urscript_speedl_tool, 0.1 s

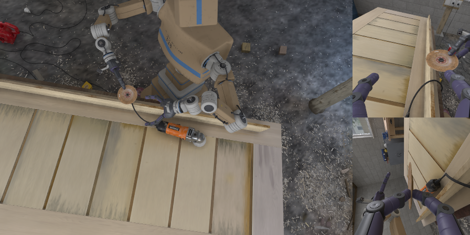R -153 1176 626, 47 32 -82, 1 93 37, 0, tips 0 -7 145, 0 7 146. L -25 1133 481, -86 51 7, -3 -19 98, 114, tips 0 66 146, 0 -65 147. Camera 2216, 9 93 37, 100 -10 0

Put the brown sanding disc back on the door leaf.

speedl(in_tool([0.021, -0.100, 0.211, 0.28, -0.27, -0.26]), a=5) # right
rq_move(255) # right
set_thumb([0.000, 0.000, 0.000]) # right
set_index([0.000, 0.000, 0.000]) # right
speedl(in_tool([0.000, 0.000, 0.000, 0.00, 0.00, 0.00]), a=5) # left
rq_move(24) # left
set_thumb([0.000, 0.000, 0.000]) # left
set_index([0.000, 0.000, 0.000]) # left
